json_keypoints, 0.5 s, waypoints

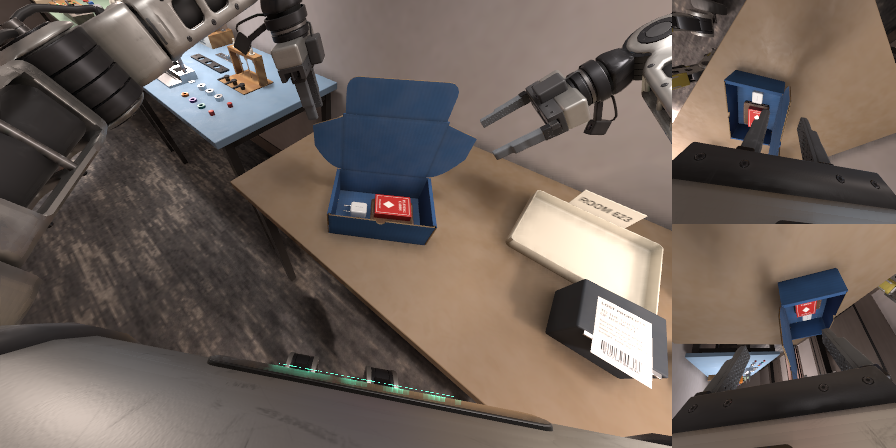R 574 -247 1011, 0 67 -74, -100 -1 0, 101. L 570 130 1042, 0 -24 -97, 100 1 0, 40. Base. Head 9 55. Camera 111 11 1285, 57 9 -82, 16 -99 0
{"right": {"points": [573.9, -327.7, 1100.2, 634.3, -246.6, 1011.6, 512.9, -247.6, 1011.1]}, "left": {"points": [570.0, 158.7, 1158.1, 600.2, 129.9, 1041.7, 540.1, 129.3, 1041.7]}, "base": [0.0, 0.0, 0.000], "head": [0.156, 0.957]}

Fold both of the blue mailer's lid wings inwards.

{"right": {"points": [576.1, -294.4, 1062.9, 601.8, -213.9, 973.3, 546.6, -214.4, 974.1]}, "left": {"points": [573.8, 146.9, 1108.9, 602.1, 117.8, 992.1, 542.1, 117.2, 993.1]}, "base": [0.0, 0.1, 0.000], "head": [0.156, 0.956]}
